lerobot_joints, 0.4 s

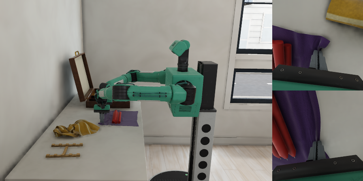R joints 83 39 -91 95 -96 84 -33, 618 -186 13, 1 1 -100, 100 0 1, 2. L joints 94 13 -107 83 96 -74 -21, 622 -4 13, 1 -1 -100, 100 1 1, 2. Torso joints 575. Base. Camera 405 1667 686, -2 -97 -25, -100 1 2
{"right_j1.pos": 83.4, "right_j2.pos": 38.6, "right_j3.pos": -91.3, "right_j4.pos": 94.9, "right_j5.pos": -95.9, "right_j6.pos": 84.2, "right_j7.pos": -33.5, "right_grip.pos": 2, "left_j1.pos": 94.5, "left_j2.pos": 13.1, "left_j3.pos": -107.2, "left_j4.pos": 82.7, "left_j5.pos": 95.7, "left_j6.pos": -73.8, "left_j7.pos": -21.2, "left_grip.pos": 2, "t1.pos": 575.4, "forward.pos": 0.0, "left.pos": 0.0, "turn_left.pos": 0.0}

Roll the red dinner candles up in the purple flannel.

{"right_j1.pos": 84.2, "right_j2.pos": 39.5, "right_j3.pos": -91.0, "right_j4.pos": 97.1, "right_j5.pos": -96.6, "right_j6.pos": 84.5, "right_j7.pos": -32.2, "right_grip.pos": 4, "left_j1.pos": 95.7, "left_j2.pos": 13.7, "left_j3.pos": -107.1, "left_j4.pos": 85.3, "left_j5.pos": 94.7, "left_j6.pos": -73.8, "left_j7.pos": -19.0, "left_grip.pos": 4, "t1.pos": 575.2, "forward.pos": 0.0, "left.pos": -0.2, "turn_left.pos": 0.0}
